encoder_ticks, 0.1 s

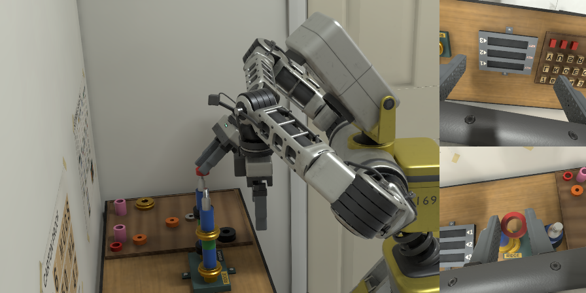R joints 129 31 -96 125 -100 76 85, 420 -40 297, 70 16 -69, 22 -97 0, 31. L joints 146 59 -106 115 130 -107 58, 305 245 322, 0 0 -100, 0 100 0, 110. Torso joints 273. Base. Camera 363 1465 945, 1 -93 -37, -100 1 -5
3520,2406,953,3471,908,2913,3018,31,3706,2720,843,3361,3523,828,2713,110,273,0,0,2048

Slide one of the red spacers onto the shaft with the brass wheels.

3528,2304,956,3424,914,2935,3089,21,3706,2719,844,3360,3524,829,2714,110,273,0,0,2048
